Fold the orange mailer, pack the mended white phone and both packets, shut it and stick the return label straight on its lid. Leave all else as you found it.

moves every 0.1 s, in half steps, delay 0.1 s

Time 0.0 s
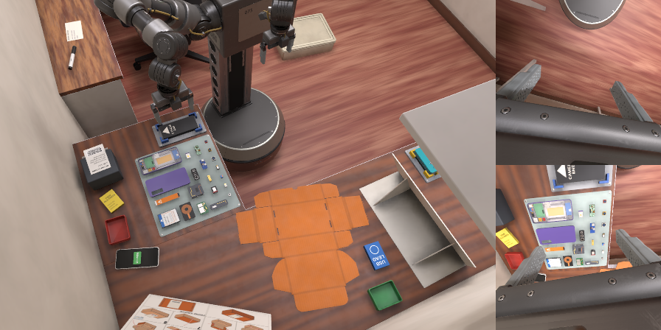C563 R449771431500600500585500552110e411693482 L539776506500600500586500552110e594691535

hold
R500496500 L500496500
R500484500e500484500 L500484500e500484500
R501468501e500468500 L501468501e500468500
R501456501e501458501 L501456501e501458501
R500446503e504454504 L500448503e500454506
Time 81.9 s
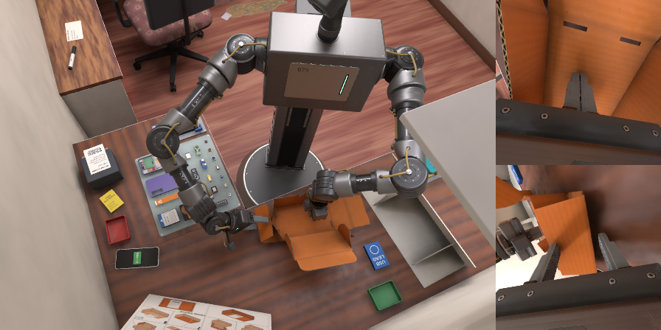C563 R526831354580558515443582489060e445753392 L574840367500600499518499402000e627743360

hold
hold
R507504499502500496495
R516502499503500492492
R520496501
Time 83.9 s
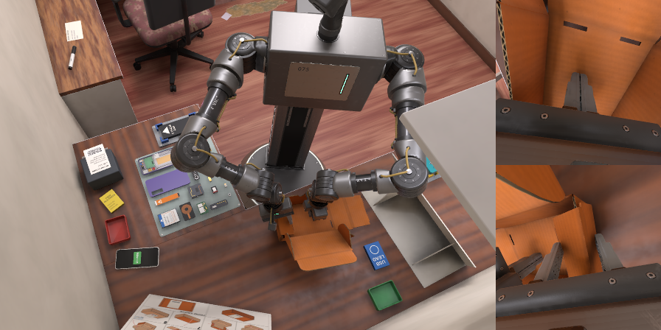C563 R546831353529593478405525482050e470739375 L574840367500600499518499402000e627742360

R490514474456506520500
R494506473460504515490
R500504497503500500491 L499502496500500500500
L500502494
hold
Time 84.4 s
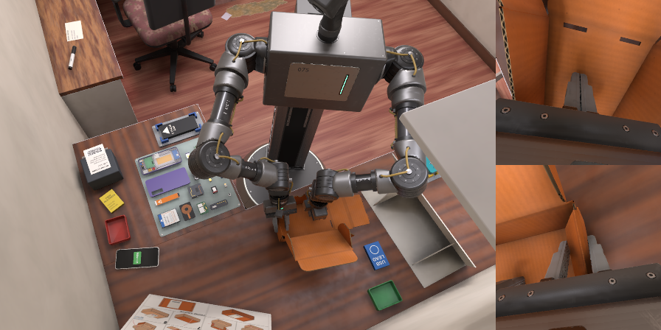C563 R544833350514587452402506482029e481741371 L574840367500600499518499402000e627743360

hold
hold
R501502501501500499496
hold
hold
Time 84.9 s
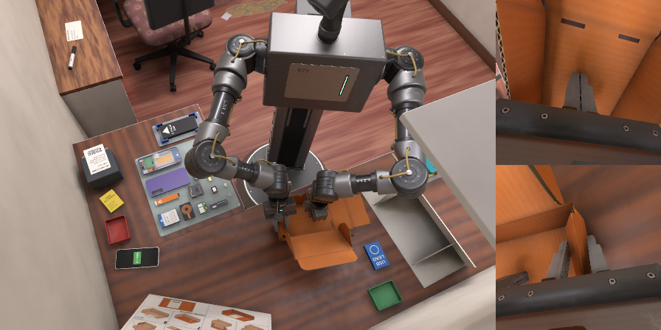C563 R544833350516588456402508482027e479740372 L574840367500600499518499402000e627743360

hold
R499502499494500503510 L500506500
R499502496490500504500 L500510500
R498502491483500505500 L500514500
R498500489477500504488 L500516500
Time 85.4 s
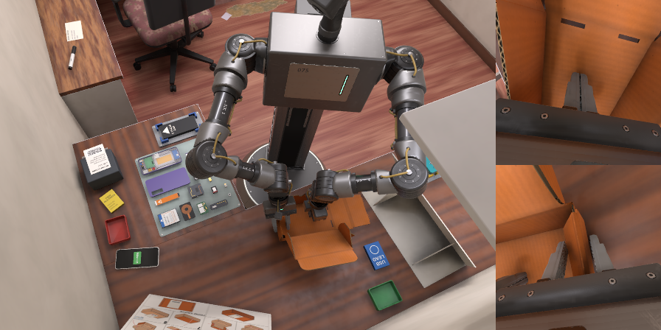C563 R544833350514587452402506482037e481741371 L574840367500600499518499402000e627743360

R498500486479500503500
R497500484481500503488
R495504486487500501500
R495510488492500500490
R493518490494500503500
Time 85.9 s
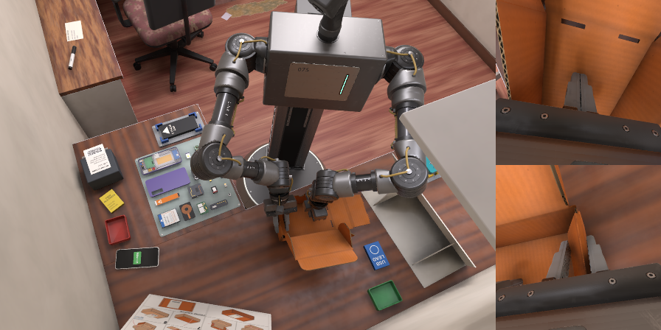C563 R544833348512579439402501481026e483744371 L574840367500600499518499402000e627743360

R492524488494500503490
R492528488494498503500
R491532490494498505500e506518500
R491534490e506518500
R492534488
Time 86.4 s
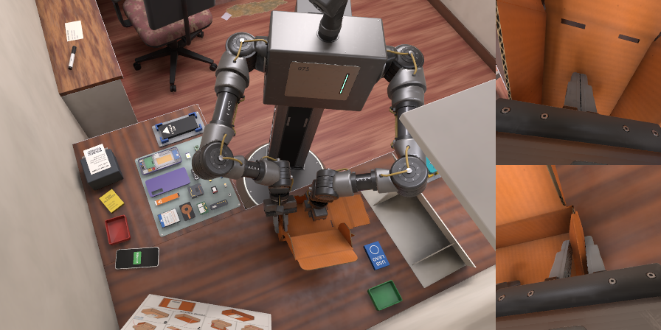C563 R544833348510579439402498482021e485744371 L574840367500600498518498402000e627743360

R492534488493498501490
hold
hold
hold
hold
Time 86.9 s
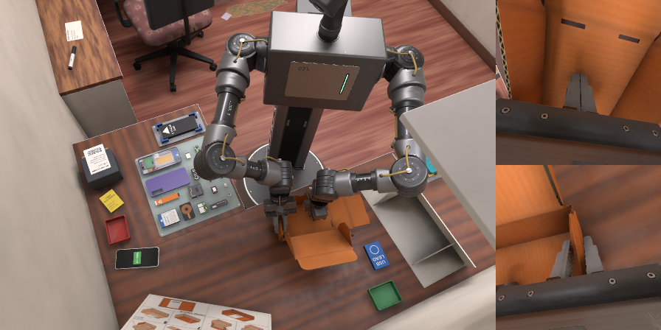C563 R543834348508579440401498484018e486744371 L574840367500600498518498402000e627743360

R496530490492494500504
R496520490492494497500
R498510489492494497490
hold
R498508489
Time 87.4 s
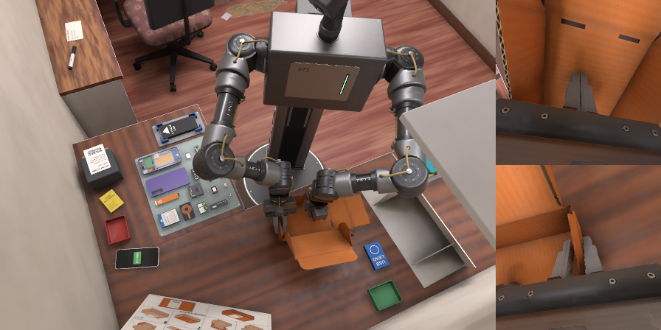C563 R543834348509580440401498483016e485744371 L574840367500600498518498402000e627743360

R499508490489496499493
R499510490490496501494
R499514490490496501494
R499518490490496504500
R499522490488496505500
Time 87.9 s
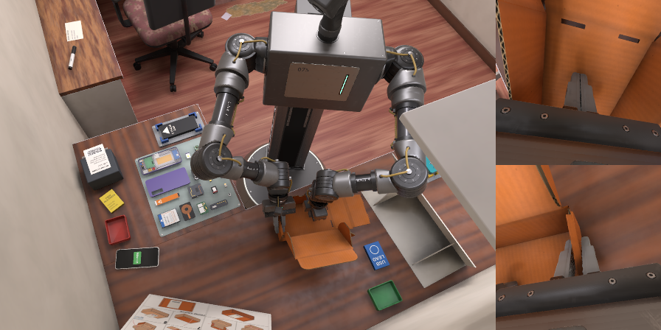C563 R543834348510580440402499483011e484744371 L574840367500600498518498402000e627743360

R499526490488498505510
R499528490490498504503
R499528490490498504506
R498526489488498508500
R498524489485498511505
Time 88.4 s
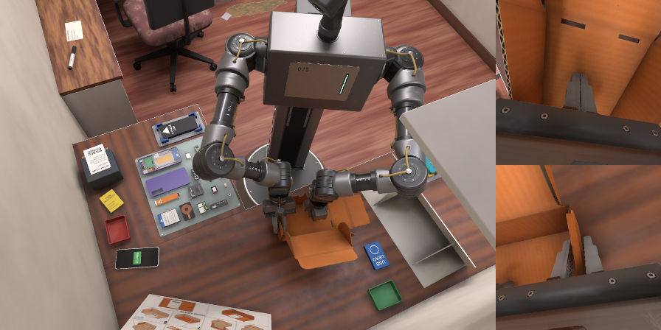C563 R542834348508580441402496481015e486744371 L574840367500600498518498402000e627743360

R495526488485500511500
R495526488485500511500
hold
hold
R498524489486502499500
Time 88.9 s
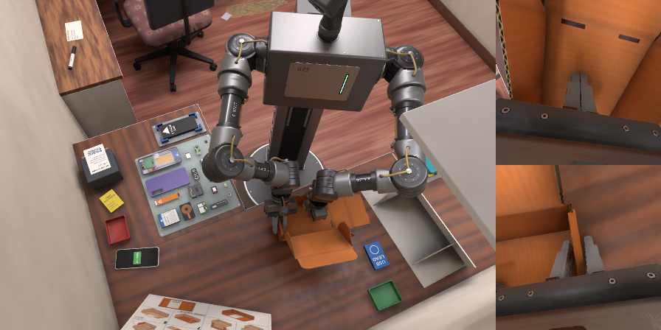C563 R542835348501580440403486480020e492745370 L574840367500600498518498402000e627743360

hold
hold
hold
R501520489489502491497
R503514489491502484494
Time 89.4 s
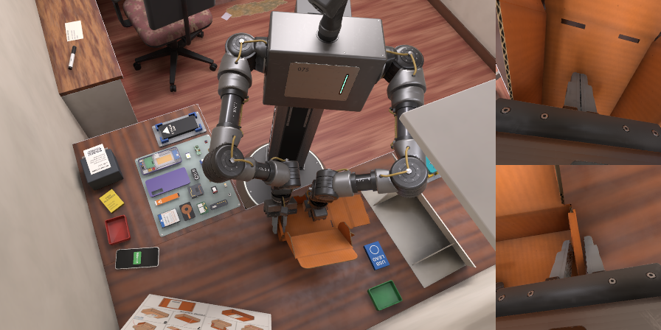C563 R542835348500580440403485480020e492745370 L574840367500600498518498402000e627743360

R503510489490502482500
R503506489488500484492
R502506490491500490493
R502508490490498495495
R502512490489496499495
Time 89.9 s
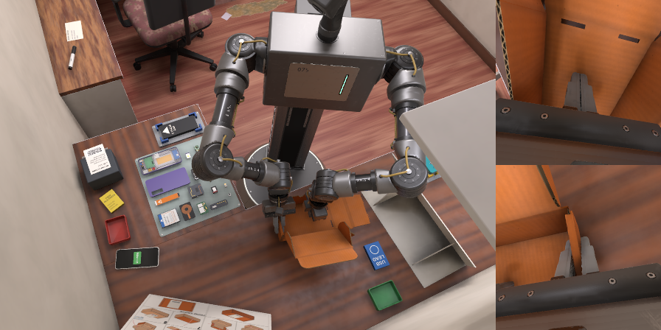C563 R542834348509580441402497482010e484745371 L574840367500600498518498402000e627743360

R500516492489496502495
R499520490488496505500
R499524490
R499526490488498505500
hold
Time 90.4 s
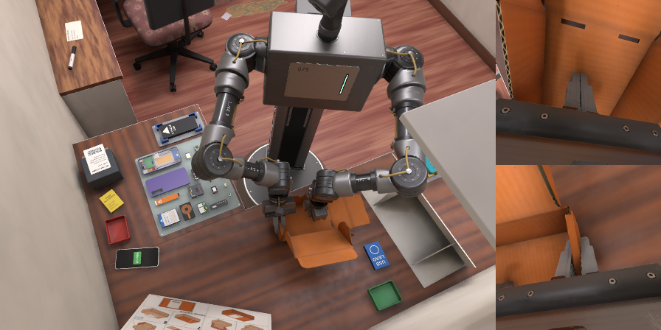C563 R542834348509580440402497481010e484745371 L574840367500600498518498402000e627743360

hold
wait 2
R499526490484498503505
R500526492480498502500
hold
R500526492
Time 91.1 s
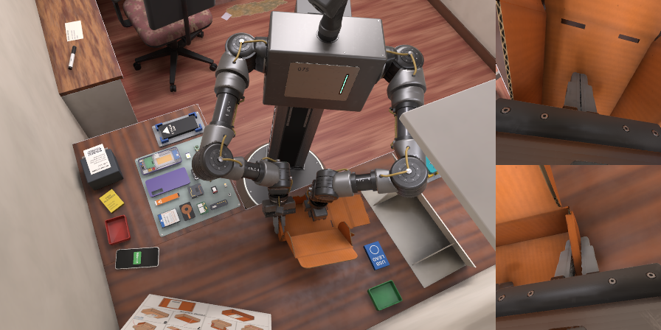C563 R542834348508579439402496481010e484745371 L574840367500600498518498402000e627743360

hold
hold
hold
hold
hold
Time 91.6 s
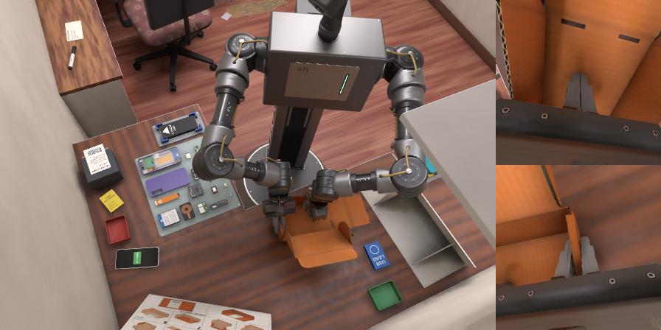C563 R542834348508579439402495481010e485745371 L574840367500600498518498402000e627743360

L501506499503500500500
L501490501
L504466507504500502500
L504442513501498504500
L506430519
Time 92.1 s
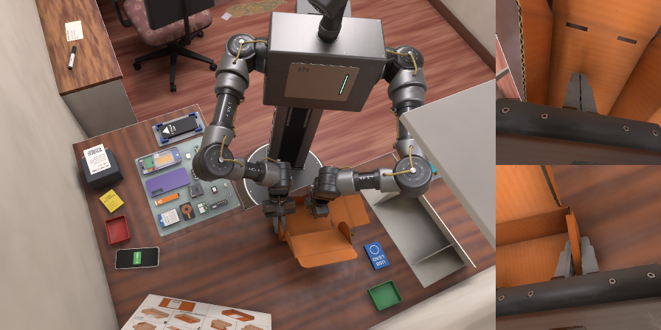C563 R542834348508579439402495481010e485746371 L574834368499600500519500402000e628741360

L503426524500500503500e510430496
L496446544e486432499
Re513522502 L491472562501500501500e472462501
L487500566e463500504
L487518557e460518504
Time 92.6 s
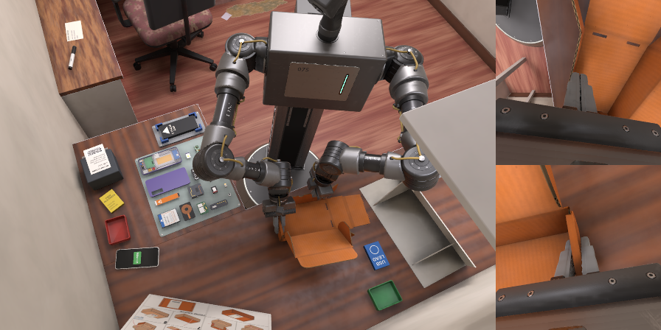C563 R542834348508579439402495481011e485745371 L574820381496600498519499402000e628727359

L493530534
L497532508
L502526487
L503516476
L503508473
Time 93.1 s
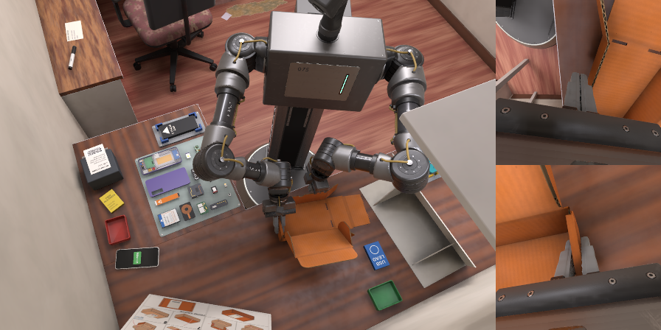C563 R542834348508579439402495481011e485745371 L573827387496600499519500402000e623732359

L503504476
L502502482
R500524492484498501505
hold
hold
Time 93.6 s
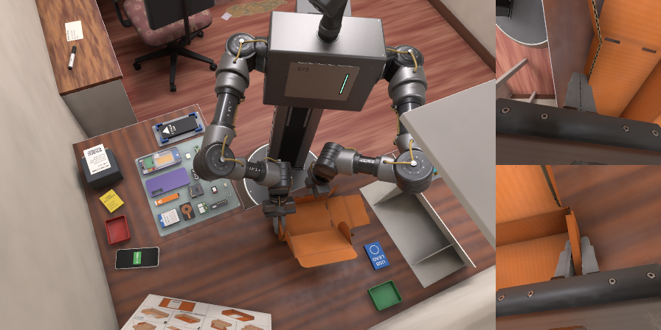C563 R542834347508579439402495481011e485745371 L574827384496600499519500402000e625733359

hold
hold
hold
hold
hold
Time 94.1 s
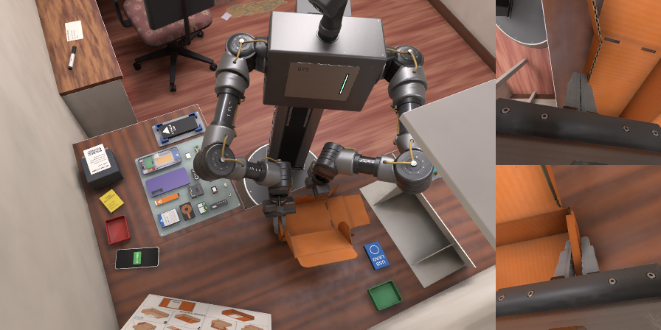C563 R542834347508578438402495481011e486745371 L574827383496600499519500402000e625733359

hold
R502526493487498501510
R502526493489498502506
R500526492491498505500
R498524491490498509500
R498522489487500509503
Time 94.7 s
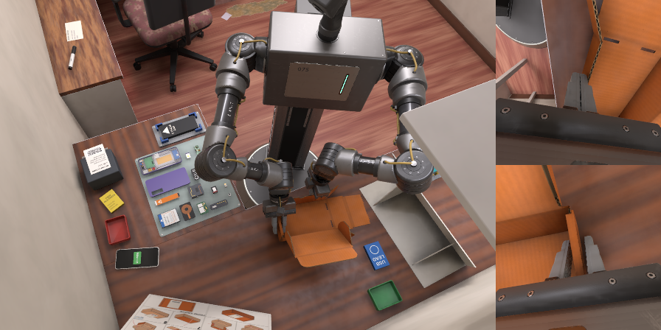C563 R542835348506580440402493481017e487745370 L574827383496600499519500402000e625732359

R498522489485500508500
R499520490486500505500
hold
hold
hold
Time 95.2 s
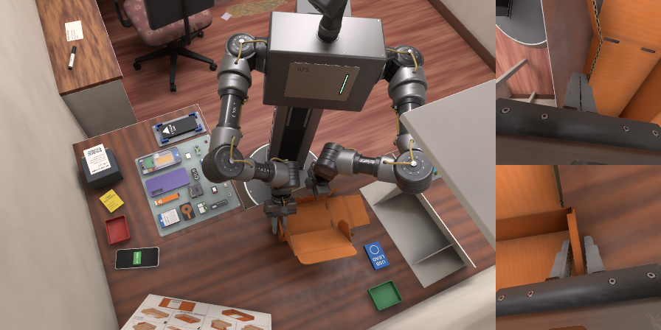C563 R541835348500580440403485480020e492745370 L574827383496600499519500402000e625732359

hold
L497498503
R501522489487502498497 L497486508500504500500
R502518490489502488500 L503460500493524504500
R505512490490502480500 L509438486485544508500
R506506492491502478497 L514444474481552509500
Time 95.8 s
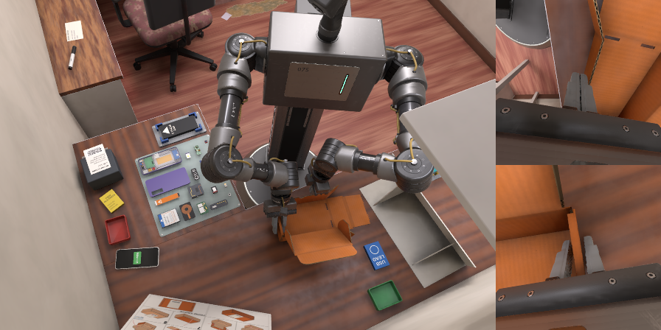C563 R542835348503580440403488480017e490745370 L574822385495600497512497401000e625729359

R506502492493502480483 L516462467480554507500
R503502492 L514474468483550508500
R499502493492500494500 L514482471484544506500e550484501
R486502491492506497500 L519490470488534505500
R467504487493512498500 L524498467491528502500
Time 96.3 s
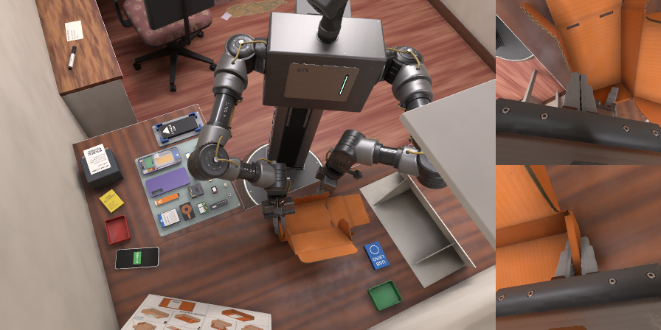C563 R542834347512579440402500481009e481745372 L578812377483597485466480408000e637720359

R444504483494518500500 L530504459491530502500
R426506481494524500500 L537506451491536502500
R419506479494526500500e463500512 L540504445491540502500
R417506480494526503500 L542502446490540501500
R415506480494526503500 L542504446489540502500
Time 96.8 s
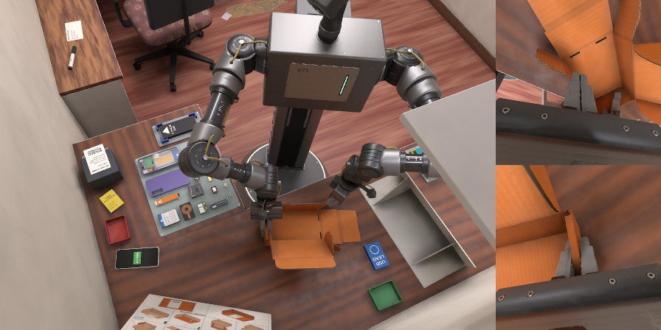C563 R527834343501579438400501500009e473744374 L586812365475596484440472425000e658723362

R415506480494528503500 L540504445490540504500
R415506480496528501500 L538502447490540504500
R416506479494526503500 L541502447489540502500
R416506481494526503500e470498514 L541504447489540502500e547502525
R417506483494526503500 L540504448490540501500
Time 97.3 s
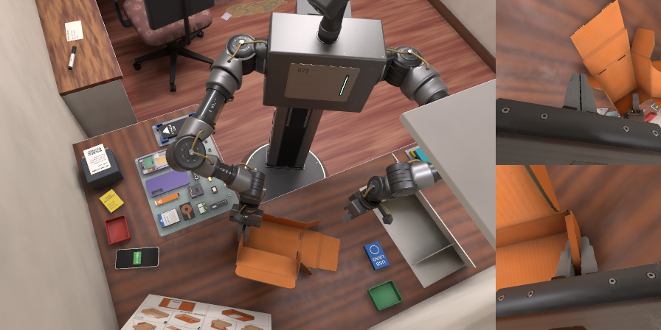C563 R506834339485579440403501526009e464743378 L598812351467593485418464456000e678727369

R431506484494522503500 L530502459491532502500
R447506486494516503500 L521502470494522503500
R469506490 L512502484497512500500
R486506494496502504500
R492506497
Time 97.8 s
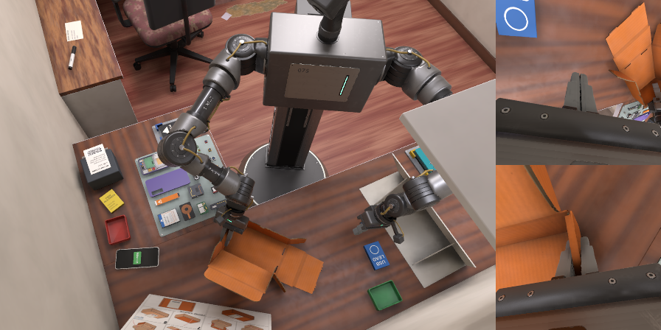C563 R491834336475579444409501542009e458742381 L606813341462592488410460481000e684727373

hold
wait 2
L497500500
L496500501
L496500501
hold
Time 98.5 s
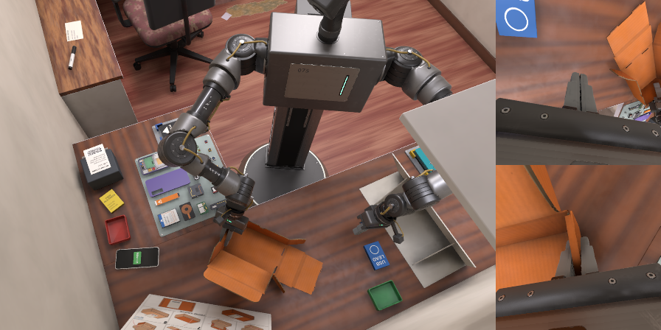C563 R491834336474579444409500542009e458742381 L605812342462592488410461481000e684727373

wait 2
R497506497 B500500499
R499506499 L496500498 B501500497
R500506500 L493500498500502500500 B503500495
R501506501496498501500 L490500495 B504500493
R504506502497496503500 L490502495500502500500 B505500490
